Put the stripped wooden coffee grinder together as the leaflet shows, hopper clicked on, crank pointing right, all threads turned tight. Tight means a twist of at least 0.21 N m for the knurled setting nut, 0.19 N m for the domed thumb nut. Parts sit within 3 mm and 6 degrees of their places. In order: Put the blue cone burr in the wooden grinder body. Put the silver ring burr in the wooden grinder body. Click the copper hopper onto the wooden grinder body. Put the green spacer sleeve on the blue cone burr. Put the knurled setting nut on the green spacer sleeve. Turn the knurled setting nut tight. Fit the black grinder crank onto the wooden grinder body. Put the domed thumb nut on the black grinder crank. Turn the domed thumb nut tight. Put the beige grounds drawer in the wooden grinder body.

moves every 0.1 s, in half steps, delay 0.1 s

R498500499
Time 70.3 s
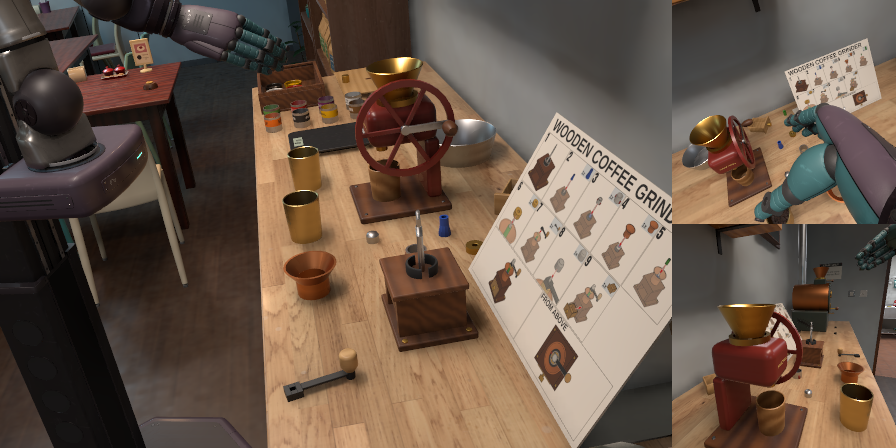C528 R457564526539566564585501447096t515488623i521606624m504606625r487607622l472604602e346493547

Rm500498500
Ri498500500m500481499r500489501l500498501
Ri496500500m500456485r500458494l502476507
Ri495500500m502445462r502437467l506446496
Rm502459456r503450448l507439468
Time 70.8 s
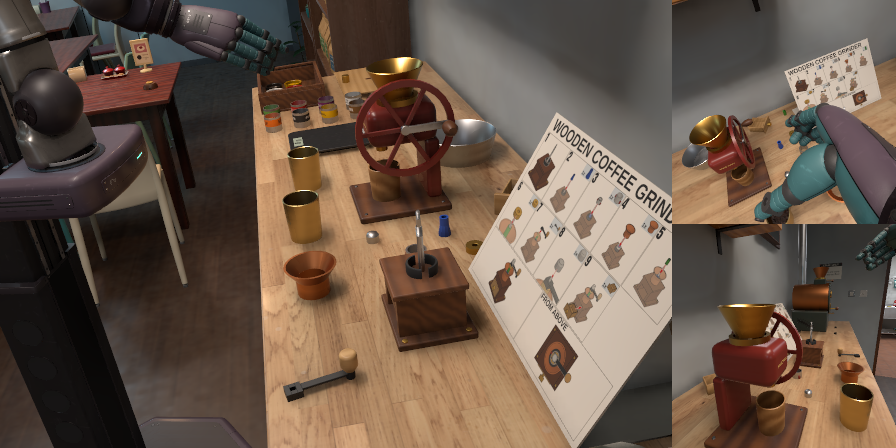C528 R457564526539566564585501447080t515488623i517606624m504561609r488562613l474576609e346493547

Ri498500500m502483469l505462455
Rl501489465
Rm500499494l500500486
Rt500501500i500499500m500500496r500501495l500501494
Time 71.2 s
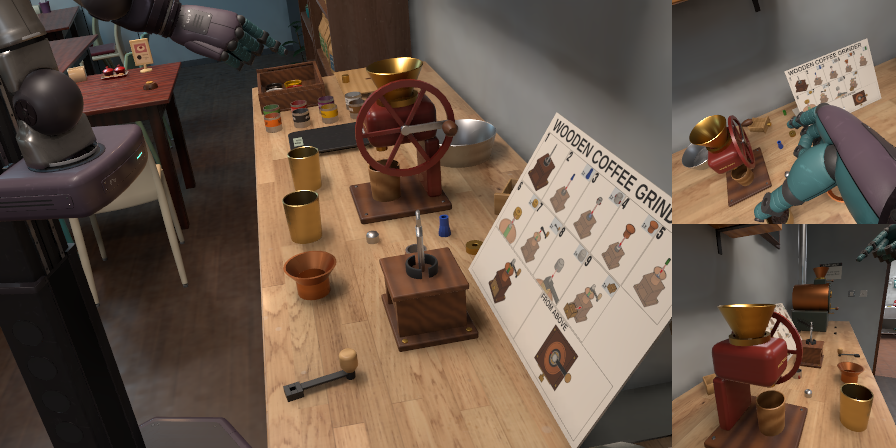C528 R457564526539566564585501447072t515488623i515605624m506544577r490540571l478538563e346493547

R513514498t500512501i500489501
R530536498500498500500t500514501i500488501
R554564497499496502500t500515501i500485501r500500499
R573584495497494501500t500513500i500486500
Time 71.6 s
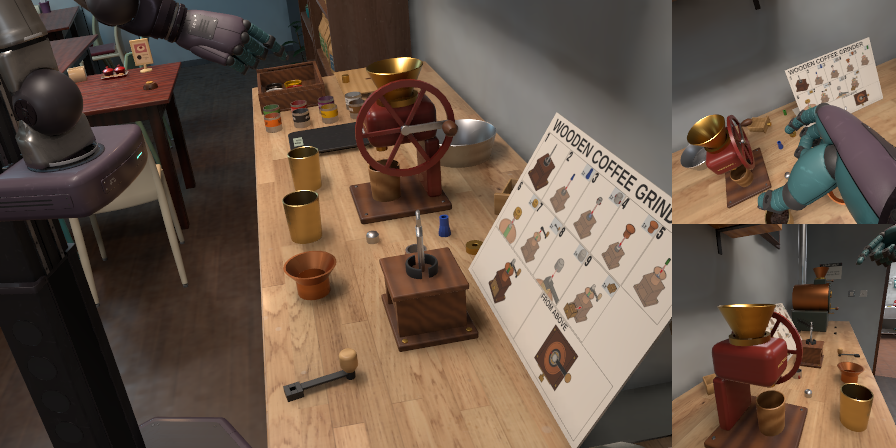C528 R461569526538566565586501448051t515502624i516592625m506544575r490541566l478539560e352492544

R582596493497494501500t500513500i500487500
R584602494497494501500t500502500i500498500
R584602494497494501500t500515499i500488499m500500498r500500498l500500498
R583602496497494501500t500503500i500495500m500500499r500499500l501500500
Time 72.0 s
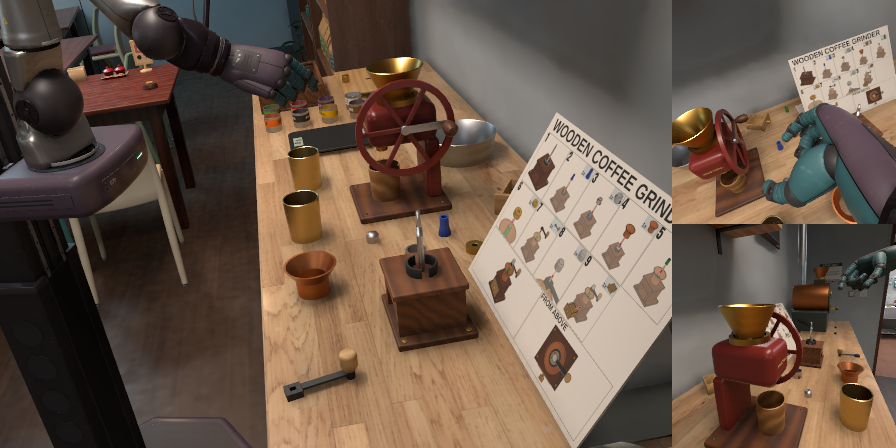C528 R475585525535567565588501452034t515513624i515580625m506544574r490540566l478539560e376493534

R583602496496494500500t500503500m500500501
R583602496496494500500t500507499i500491499m500500501r499500500l500501500
R585602497497494501500t501523495i502477494m500500497r500500498l500500498
R583600496497494501500t500507499i500494499m500500499r500501499l500500499
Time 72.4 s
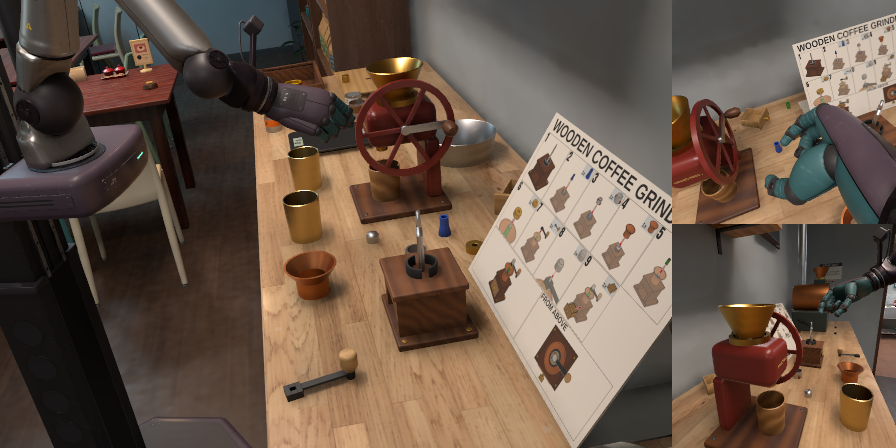C528 R490603524531569565590501456014t515526623i516565624m506544573r490540565l479539559e398501527

R583600496497494501500t500492501i499511502m500500501r500500501l500500501
R583600496496494500500
R585600497496494500500
R585600497497494501500
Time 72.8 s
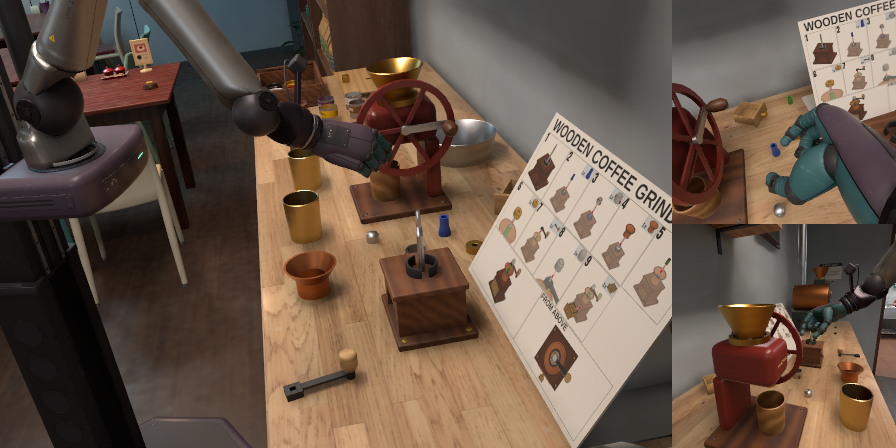C528 R504620524528570565591501460026t515519624i515576625m506544574r490540566l478539560e416514521

R583598496497494501500
R581598495498494499500
R573586495496496498500
R561572496
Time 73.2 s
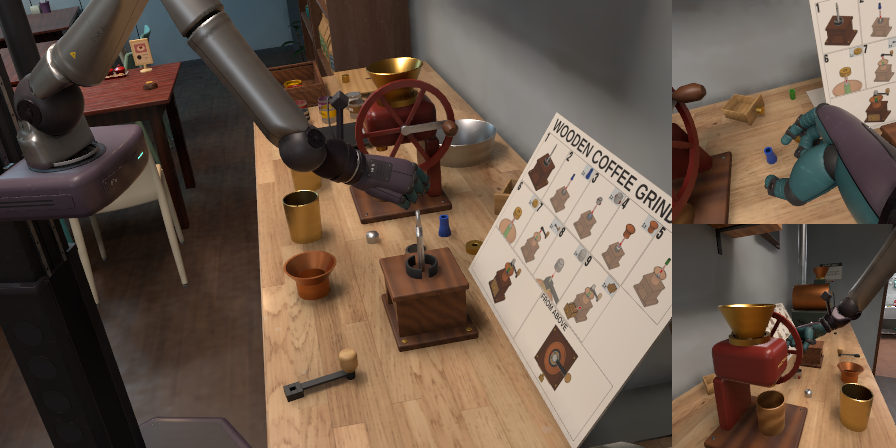C528 R518636523525571565593501463027t515518624i515576626m506544574r490540566l478539560e430531518

R542546497498498499500
hold
R507508499
R500500500
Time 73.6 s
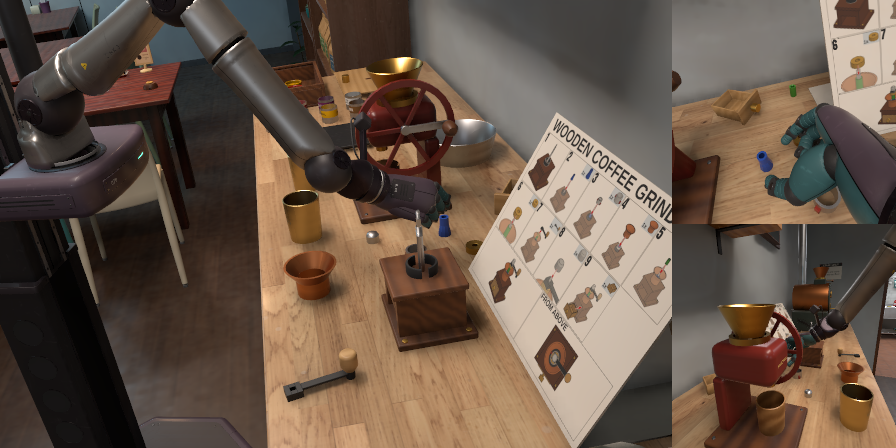C528 R523643523525572565593500464027t515518624i515576626m506544574r490540566l478539560e434538517

hold
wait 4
R496496500
hold
hold
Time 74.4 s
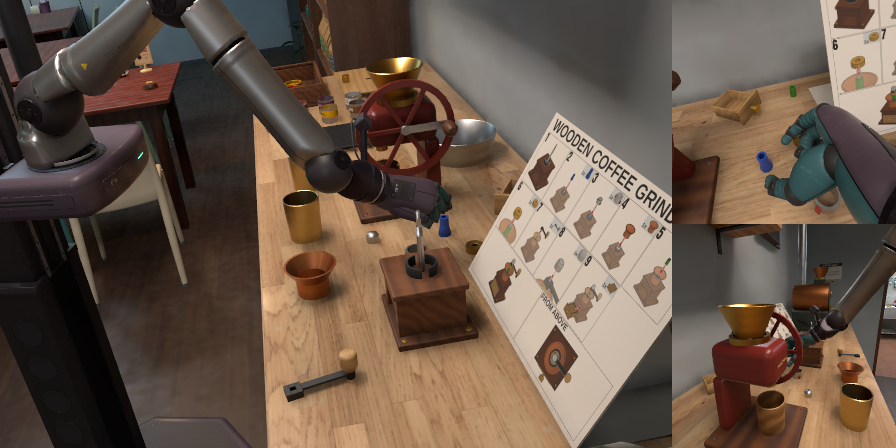C528 R523643523525572565593500464027t515518624i515576626m506544574r490540566l478539560e434537517

hold
R502500501
R514516512
R527534526
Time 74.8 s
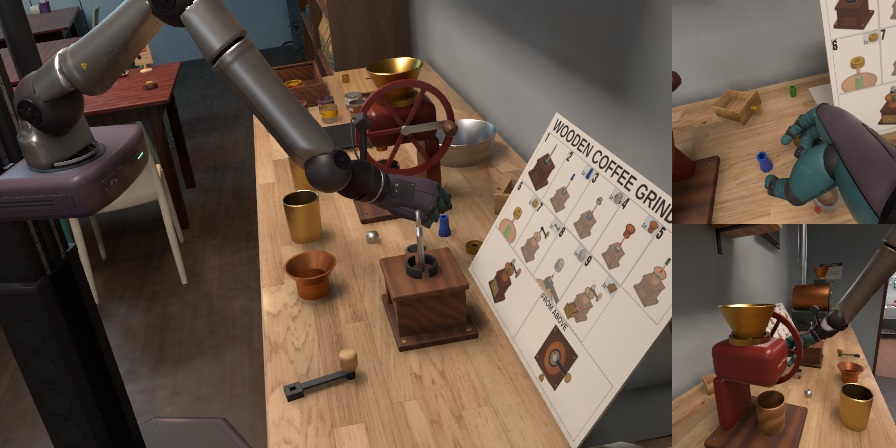C528 R524643524525572565593500464027t515518624i515576626m506544574r490540566l478539560e434538517

R531546536
R529548540
R521546538
R515540535
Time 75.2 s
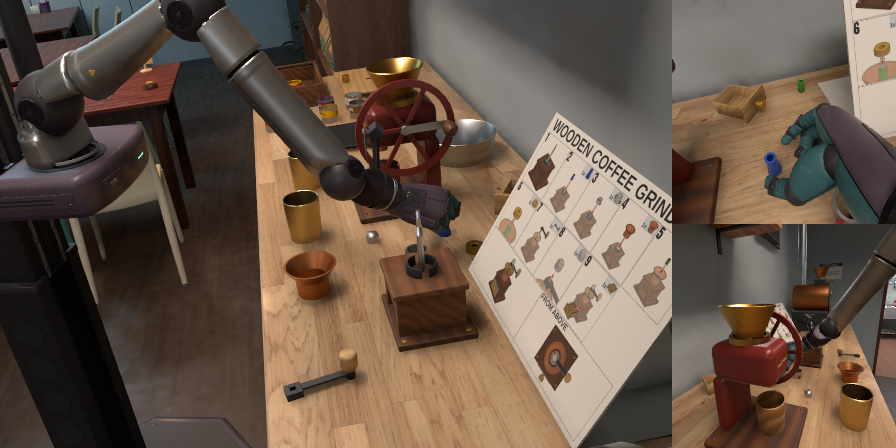C528 R529650529524572565593500465027t515518624i515576626m506544574r490540566l478539560e438544519

R509526525
hold
hold
hold
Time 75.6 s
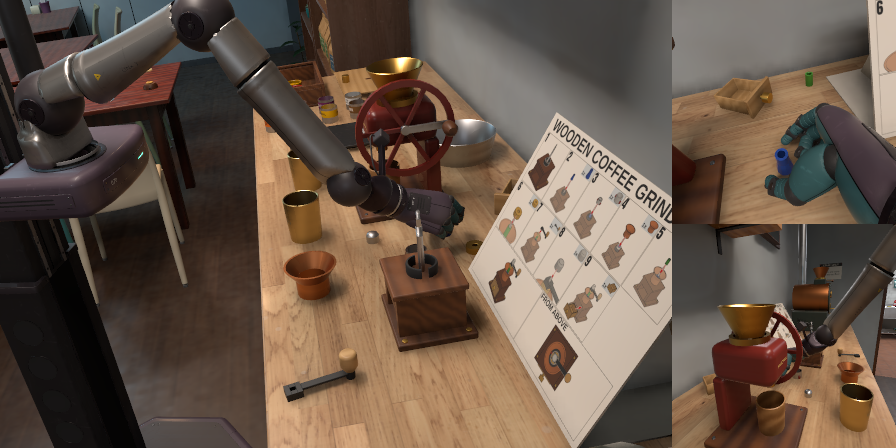C528 R530655533525572565593500464027t515518624i515576626m506544574r490540566l478539560e440549520

hold
R498500495
R501500489
hold
hold
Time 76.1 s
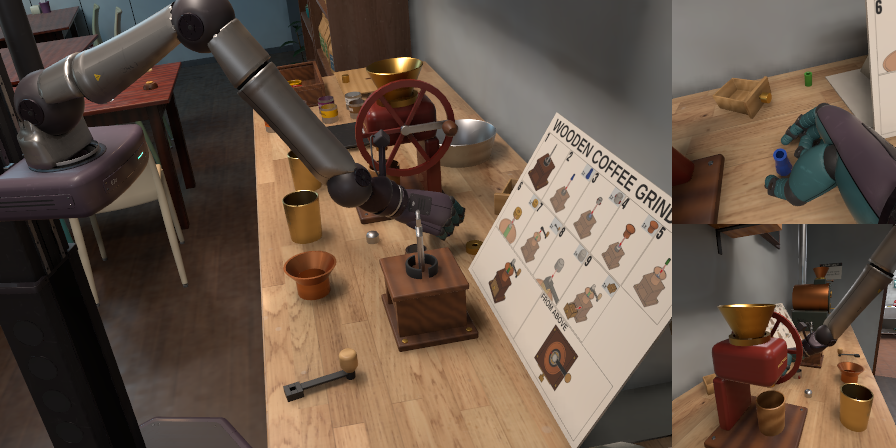C528 R531655532525572565593500464027t515518624i515576626m506544574r490540566l478539560e440549520

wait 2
Rt500505500i500495500
hold
Rt500505500i500495500
Rt500504500i500494500
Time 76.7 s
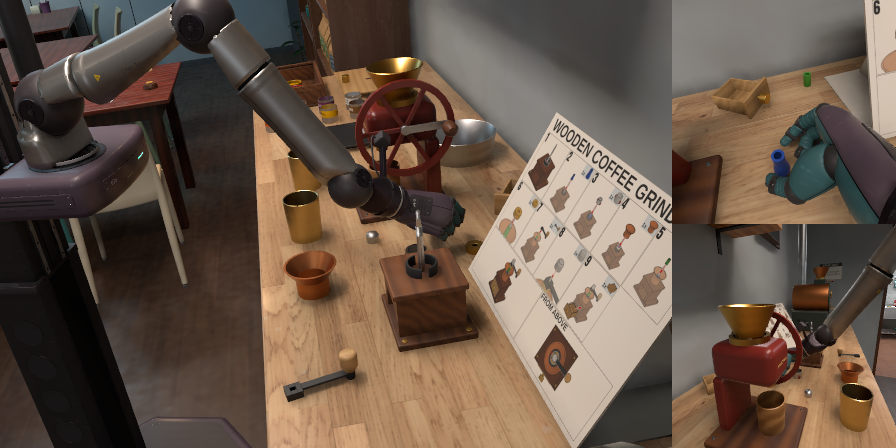C528 R531655532525572565593500464022t515521624i515573626m506544574r490540566l478539560e440549520

Ri500494500
Rt500503500i500494500
Rt500503500i500494500
Rt499503500i500494500
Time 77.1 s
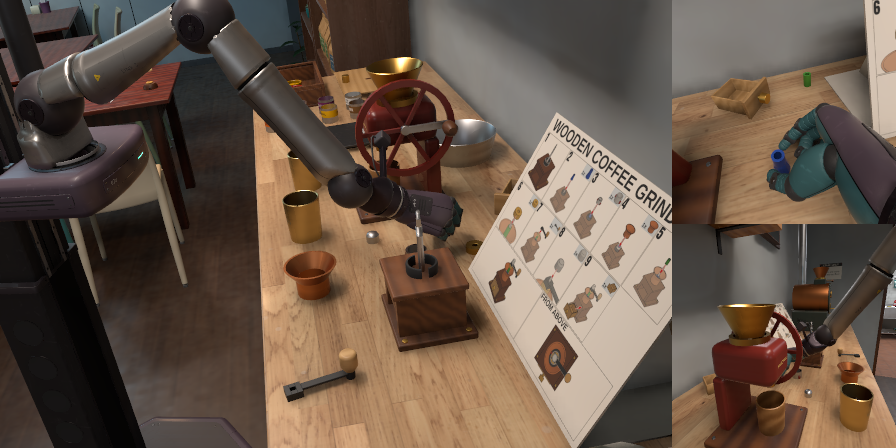C528 R531655532525572565593500464014t516525624i515566626m506544574r490540566l478539560e440549520

Rt499504500i500494500
Rt500504500i501494500
Rt500504500i501493500
Rt500501500i500498499
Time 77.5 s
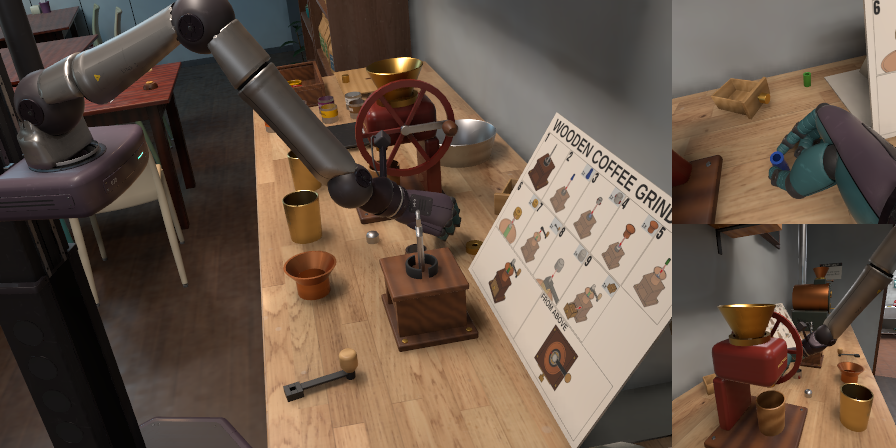C528 R531655532525572565593500464007t515529624i516559626m506544574r490540566l478539560e440549520

Rt501504499i501494498m500500499r500500499l501500499
Rm500500497r500500497l501500497
Rt501506499
Rm500500497r500500497l500500497
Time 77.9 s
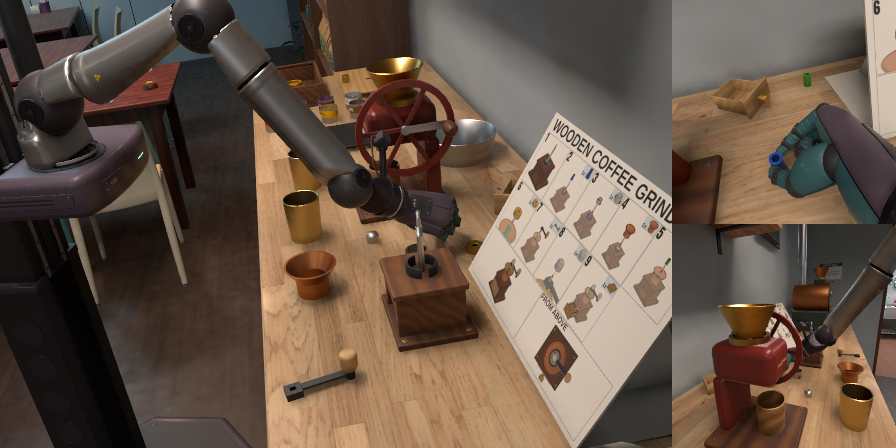C528 R531655532525572565593500464006t515529624i516557626m506544572r490540564l479539558e440549520

Rt500505499m500500497r500501498l500501498
Rr500501498
R498498499
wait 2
Rt501509498i501491497m500500499r500501499l500500499
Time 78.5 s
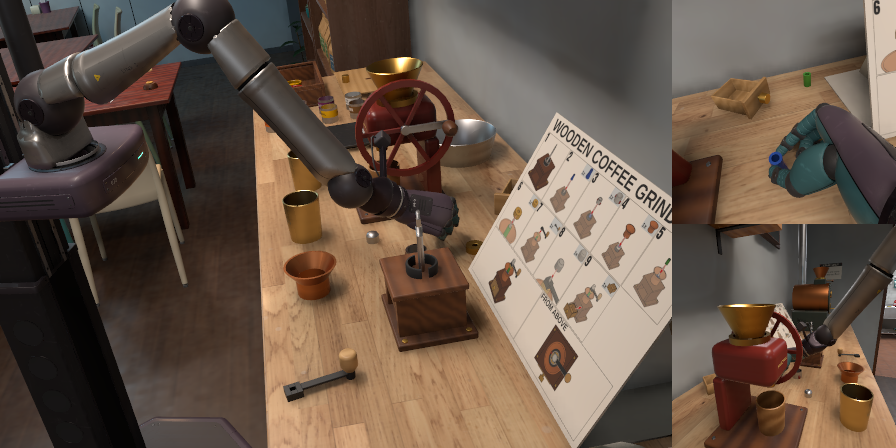C528 R531655532525572565593500464006t515530624i516558626m506544569r490541561l479540555e440549520

Rt501512497i502488496m500500497r500501498l500500498
Rr500500497
Rt501513496i502488496m500500497r500501497l500501498
Rt500504499i500496499m500500497l500501498
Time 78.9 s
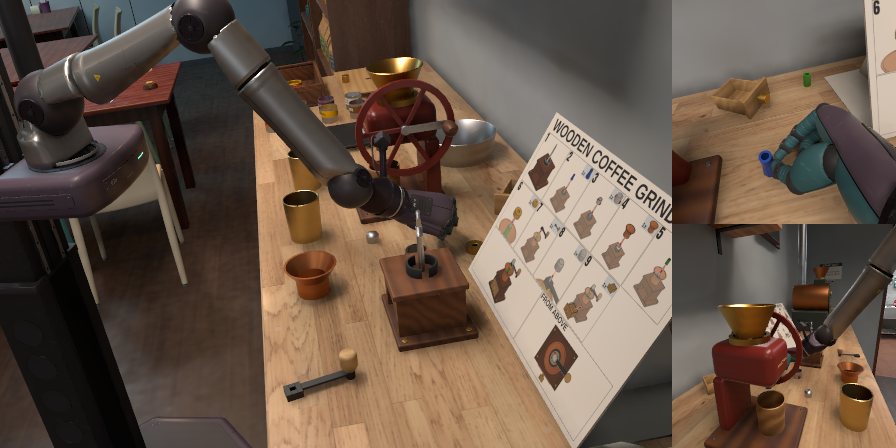C528 R531655532525572565593500464000t516537623i518549623m506544566r490541559l478540554e440549520

Rt500504499i500495499r500501498
Rt499499502i499502502m500500509r500498508l501498507
Rt500501502i500502502
Ri500501501m500500508l500499501
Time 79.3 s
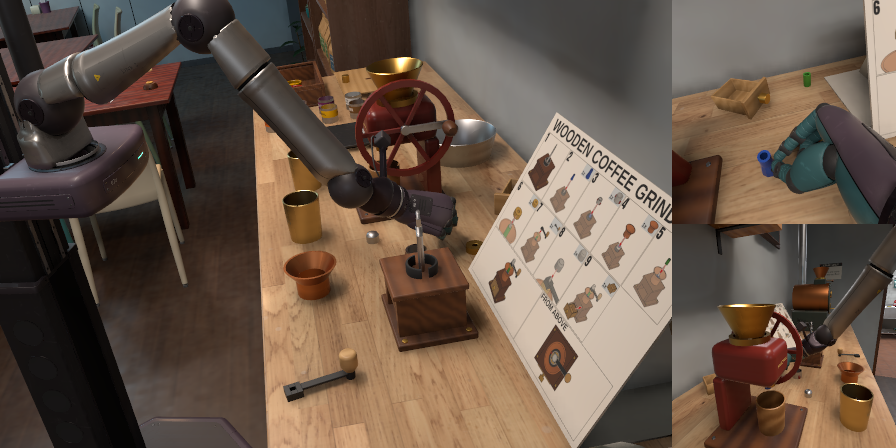C528 R531655532525572565593500464000t515537624i517551625m506543572r490540564l479539558e440549520

Rl500499498
Rl500499498
Rl501499499
hold
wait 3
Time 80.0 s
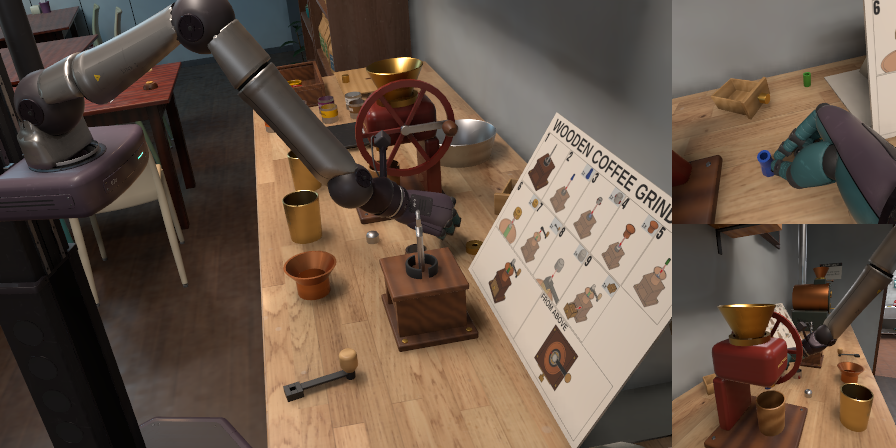C528 R531655532525572565593500464000t515538625i517551626m506543574r490540566l479538555e440549520

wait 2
R492480485t500494500i498510500l500500503
R484464469t500482500i498522500
R481448454t500481500i498524500
R479446450t500486499l500500501
R479448453l500501501
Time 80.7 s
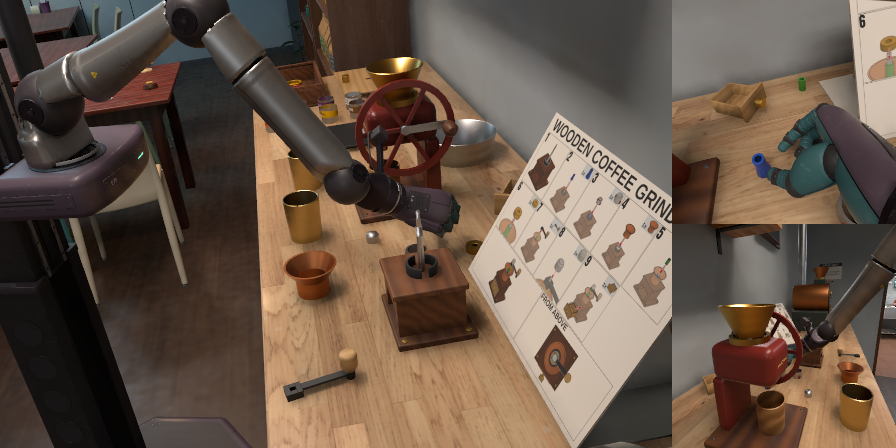C528 R529649527525572565593500464022t515521625i515572626m506544574r490540566l479538558e437544517

R480454460
R487470473l500501501
Rl500500501
R496494495
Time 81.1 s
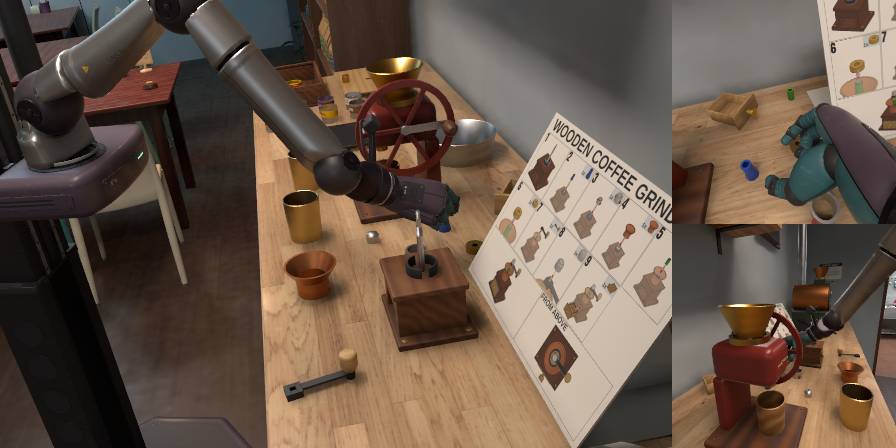C528 R527642521525572565593500464027t515518624i515576626m506544574r490540566l479539559e435540516

hold
hold
hold
R503510520
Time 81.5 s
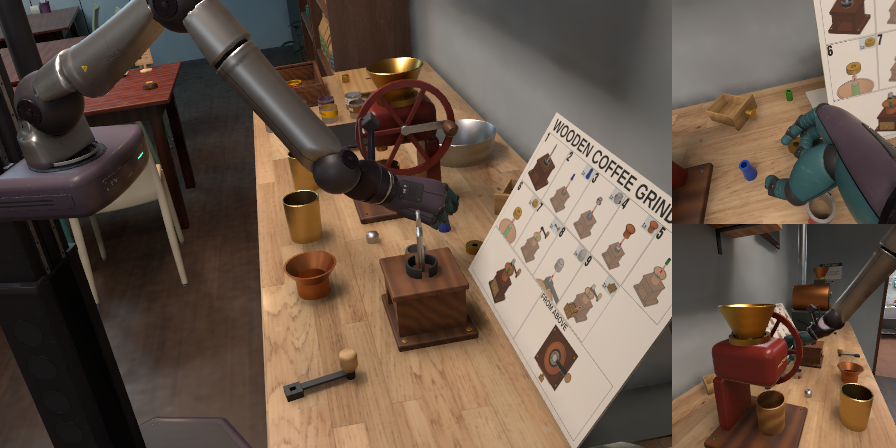C528 R526642520525572565593500464027t515517624i515576626m506544574r490540566l479539559e435539516

R506522539
R512534556e520524526
R512538558
R512540554
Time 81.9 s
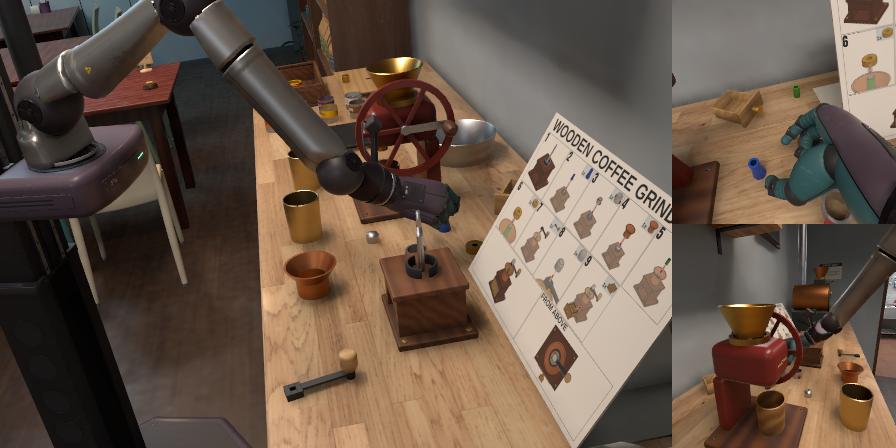C528 R528647528525572565593500464028t515517624i515576626m506544574r490540566l479539559e437542519

R512538547
R509536539
R510532532
R504522522
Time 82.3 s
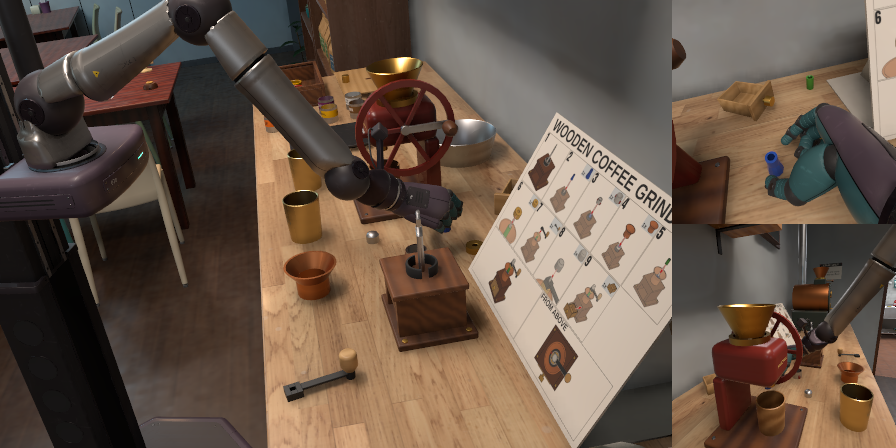C528 R530653535525572565593500464028t515517624i515576626m506544574r490540566l479539559e440547522

R502510510
R499502502
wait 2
Rt500505500i500494499
hold
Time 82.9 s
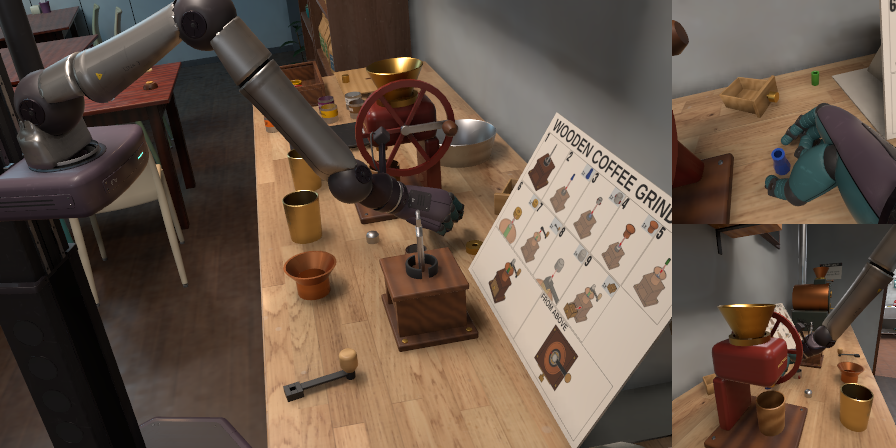C528 R531655536525572565593500464027t515518624i515576626m506544574r490540566l479539559e441549522

Ri500494500
Rt500504500i500496500
Ri500496500
Rt500503500i500495500
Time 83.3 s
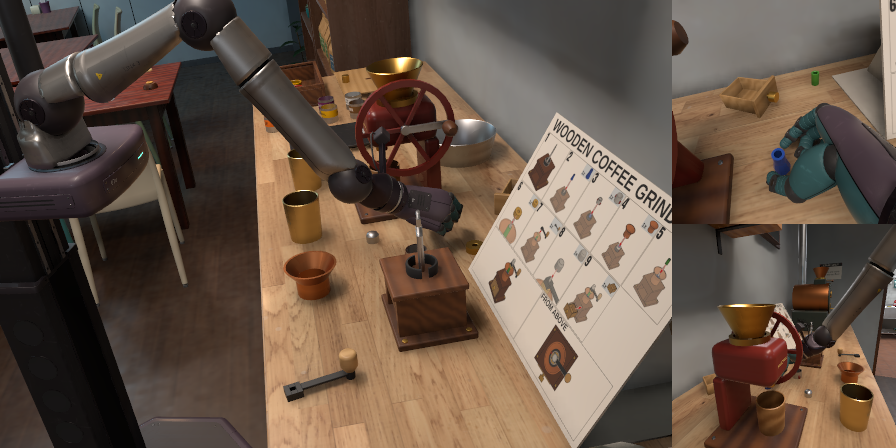C528 R531655536525572565593500464018t515523624i515569625m506543574r490540566l479539559e441549522

Rt500504500
Ri500496500
Rt500504500i500495500
Rt500504500i501495500
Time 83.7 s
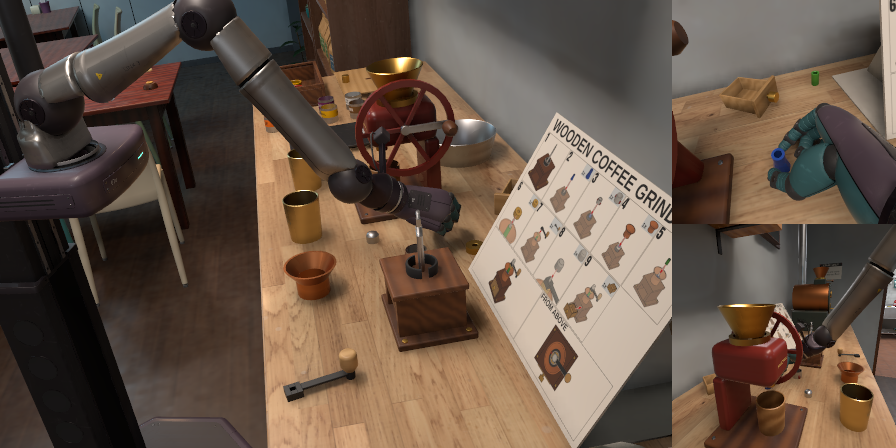C528 R531655536525572565593500464012t515527624i515565625m506543574r490540566l479539559e441549522

Rt500504500i501495500
Rt500504500i501495500
Rt500504500i500495500
Rt500502500i500497499
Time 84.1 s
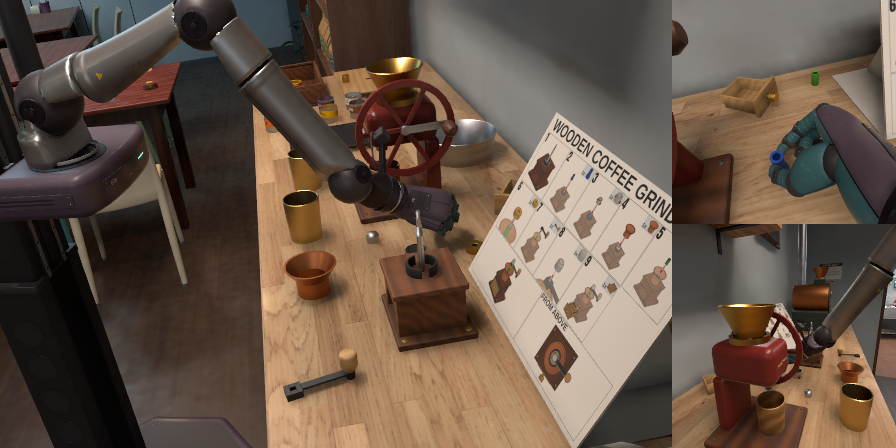C528 R531655536525572565593500464006t515531624i516560626m506543574r490540566l479539559e441549522

Rt500503499i500496498m500500498r500501498l500501498
Rt500506498i501494498m500500497r500500497
Ri501494499m500500497r500500497l501500497
Rm500500497r500500497l501500498
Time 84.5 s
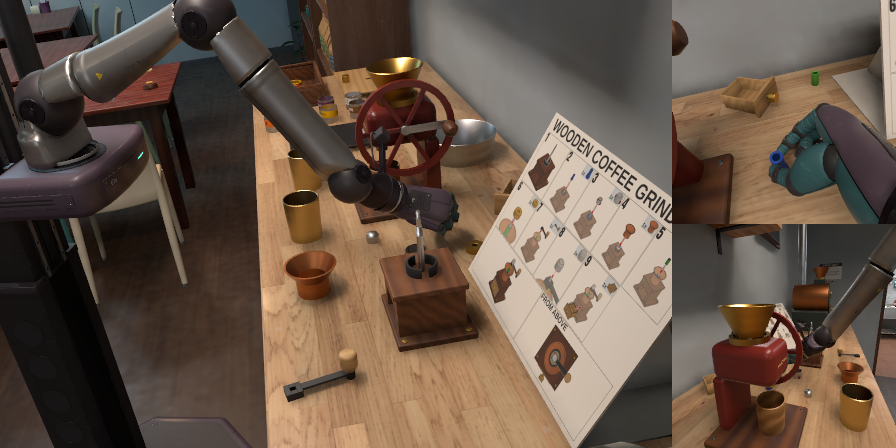C528 R531655536525572565593500464005t515531624i516559626m506544572r490540564l478540558e441549522

hold
hold
Rt501508499i501492498m500500498r500501499l500501499
Rt501512497i502488496m500500497r500501498l500501498
Rt501513496i502487495m500500497r500500497
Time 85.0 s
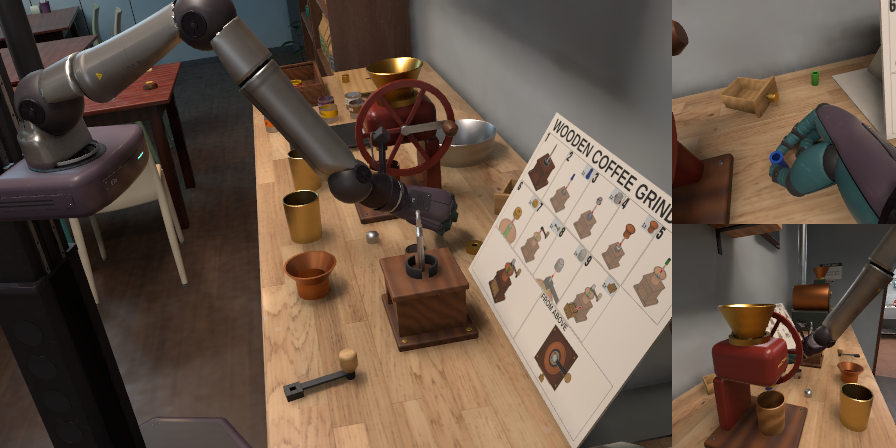C528 R531655536525572565593500464005t515531625i516559626m506544569r490541561l479540555e441549522

Rm500500497r500500497l500501498
Rm500500497l500501498
Rm500500497r499501498l500501498
hold
hold
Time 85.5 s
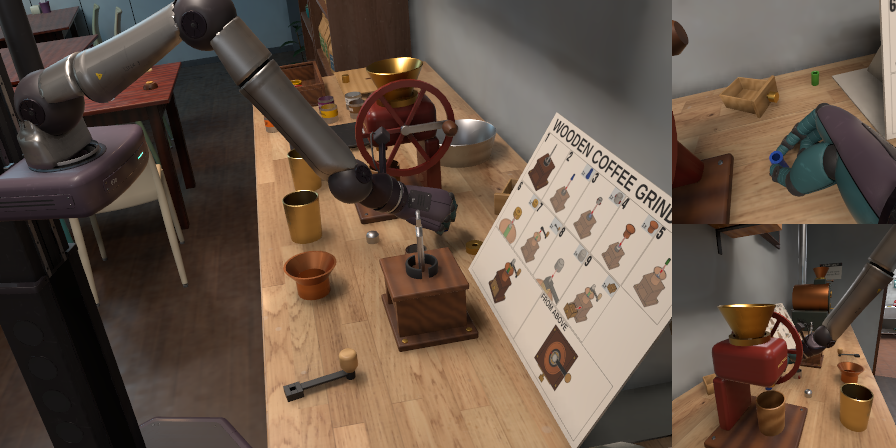C528 R531655536525572565593500464005t515532624i516558626m507545563r490542557l479541552e441549522

Rm500501499r500501499l501499501
hold
hold
Rl501499501
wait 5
R498468499500502500500
R496436495500504500500
R491404479500510500500
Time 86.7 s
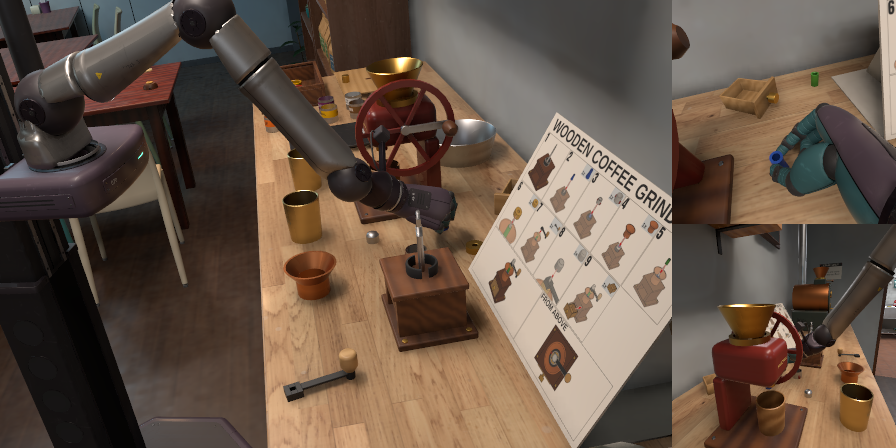C528 R531651536525572565593500463005t515532624i516558626m507545563r490542557l479540553e439545523

R484394458500516500500
R477396432500522500500
R472406415500524500500
R469416405500524500500
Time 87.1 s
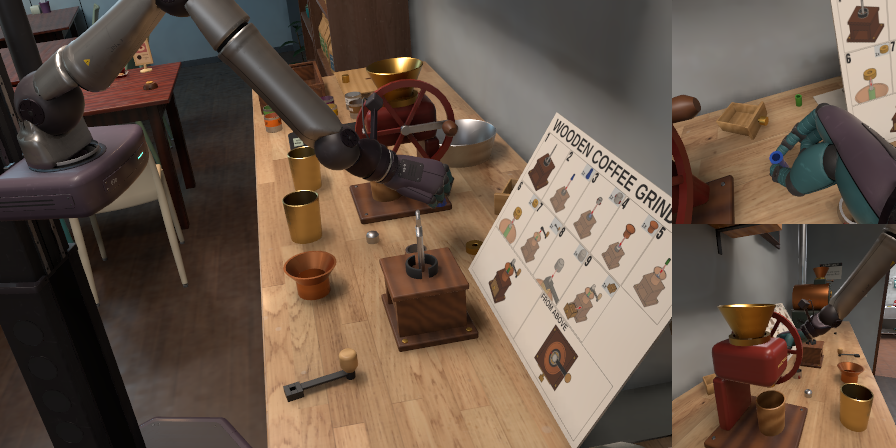C528 R529634527533572561588500453005t515532624i516558626m507545563r490542557l479540553e432531522

R466422397500524500500
R465424394500524500500
R465424394500524500500
R467426395500524500500
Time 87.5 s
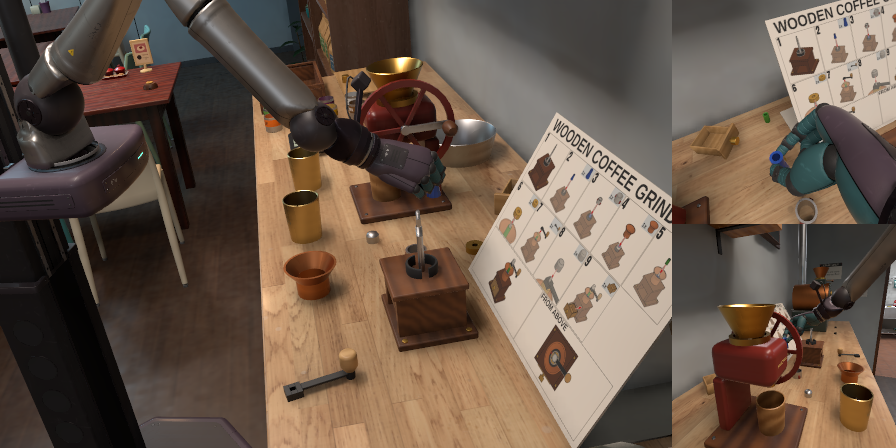C528 R524621509541572556581500441005t515532624i516558626m507545563r490542557l479540553e423522519

R467426395500524500500
R467426395500524500500
R467424395500524500500
R466426392500524500500
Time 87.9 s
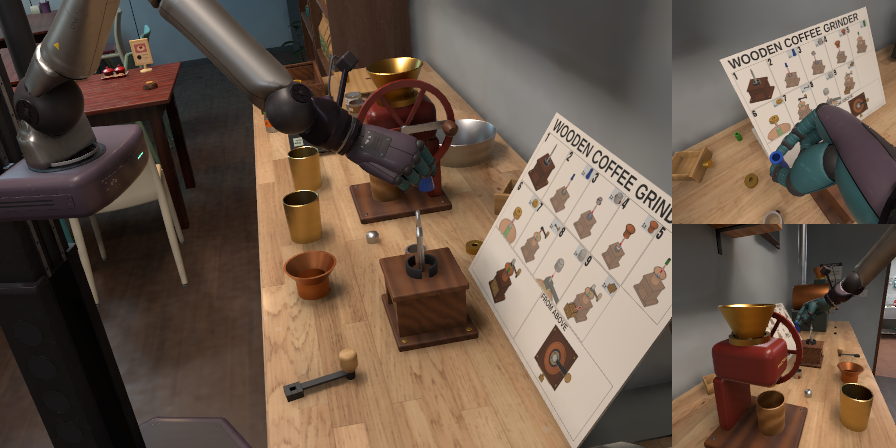C528 R519609491548572550572500430005t515532624i516558626m507545563r490542557l479540553e416515516

R466428392500524500500
R466444392500524500500
R469464400500522500500
R476502429500518500500
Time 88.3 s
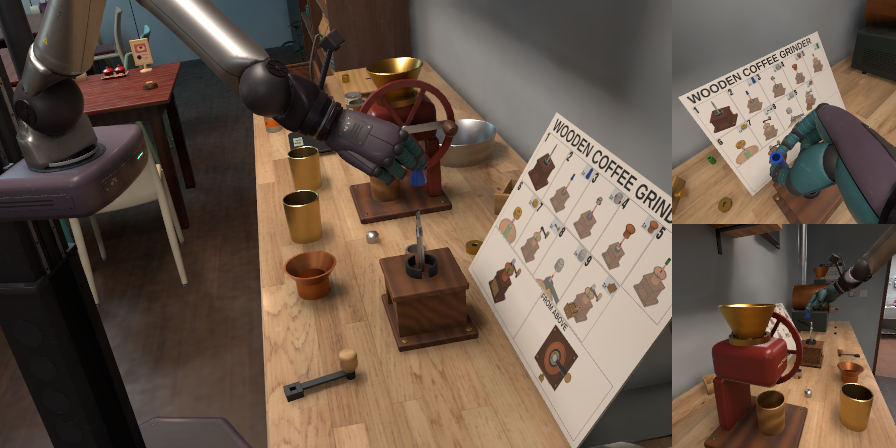C528 R514599473555572543562500421005t515532624i516558626m507545563r490542557l479540553e411512514

R485530460500512500500
R491534486500508500500
R496522495
hold
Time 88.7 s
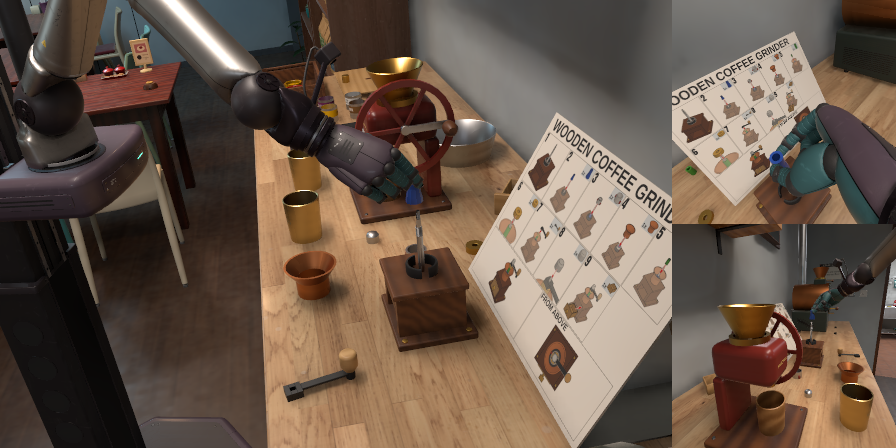C528 R513604468557572540557500418005t515532624i516558626m507545563r490542557l479540553e412514512

R497500501
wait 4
R499498502
hold
hold
R500506496
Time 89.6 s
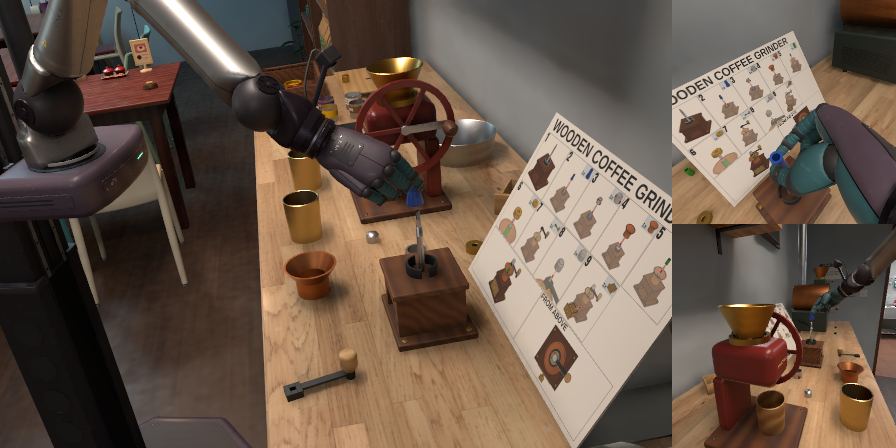C528 R513604468557572540557500418005t515532624i516558626m507545563r490542557l479540553e412514512

R501514489
R501520489
R499524493
R498524499
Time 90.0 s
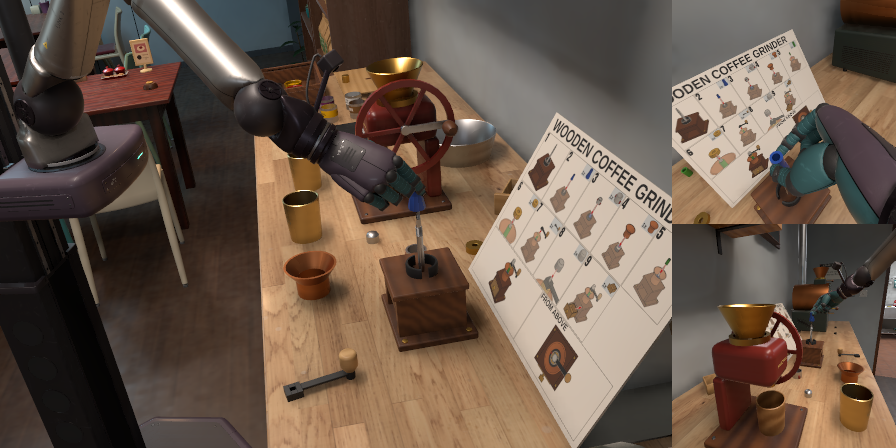C528 R514607466557572540557500418005t515532624i516558626m507545563r490542557l479540553e413516510

R497524501
R497518501
hold
hold
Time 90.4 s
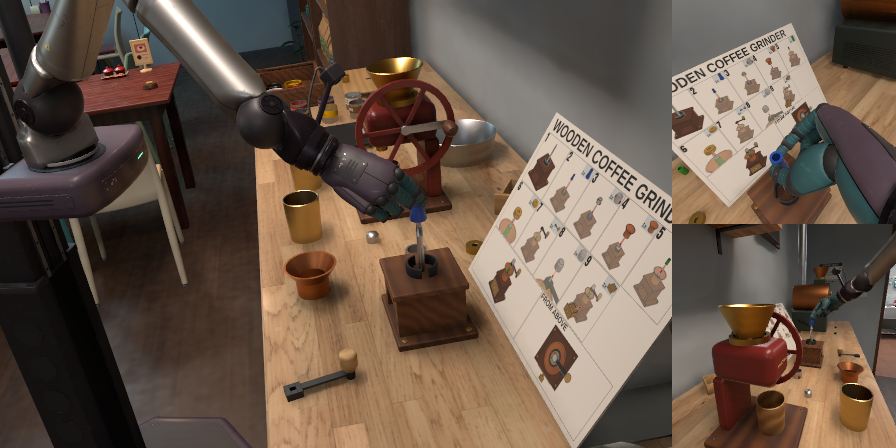C528 R514610466557572540557500418005t515532624i516558626m507545563r490542557l479540553e415517509

hold
hold
hold
R501502503
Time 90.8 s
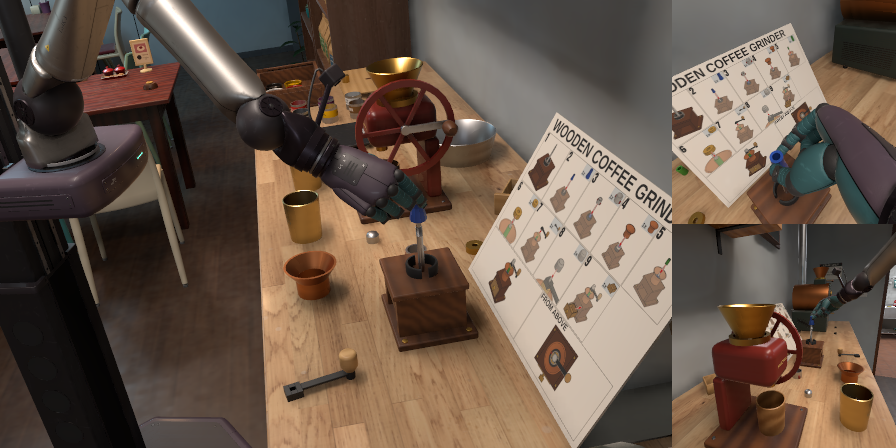C528 R514610466557572540557500418005t515532624i516558626m507545563r490542557l479540553e415517509

hold
R500502504
R497502505
hold
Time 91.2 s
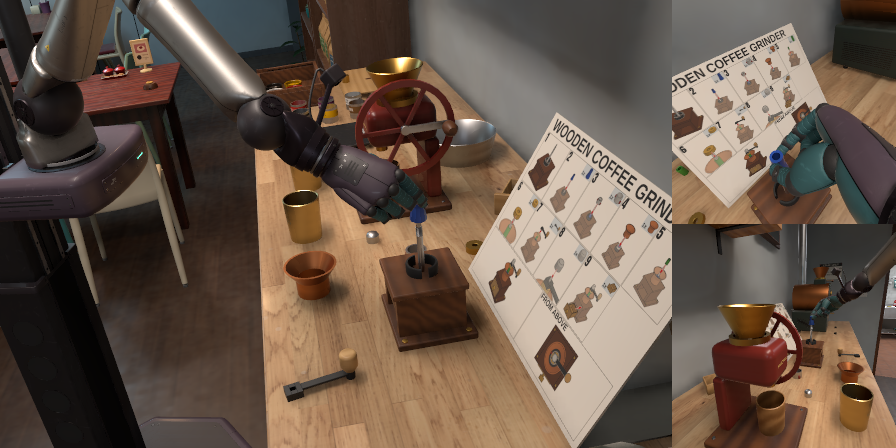C528 R514610466557572540557500418005t515532624i516558626m507545563r490542557l479540553e415517509

R495502504
R495502502
hold
hold
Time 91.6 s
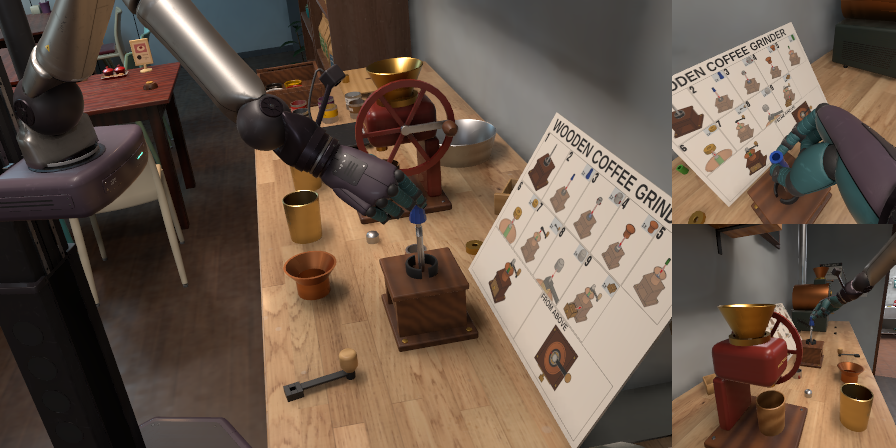C528 R514611467557572540557500418005t515532624i516558626m507545563r490542557l479540553e415517510

R496496498
hold
R499498497
hold
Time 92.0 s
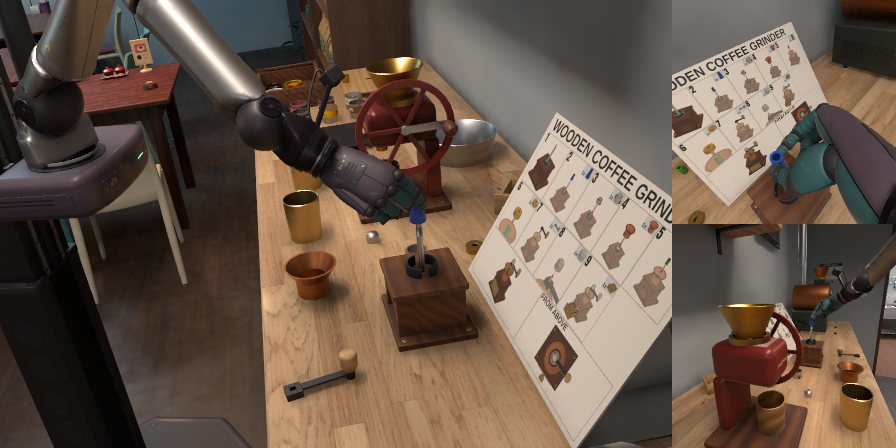C528 R513610466557572540557500418005t515532624i516558626m507545563r490542557l479540553e415517509

hold
R500498500
hold
R501498503
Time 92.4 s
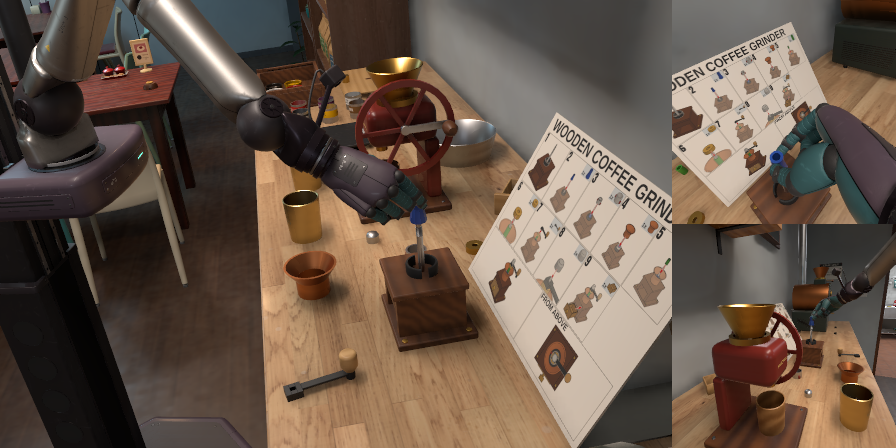C528 R514610466557572540557500418005t515532624i516558626m507545563r490542557l479540553e415518509

R498498504
R496498503
hold
hold
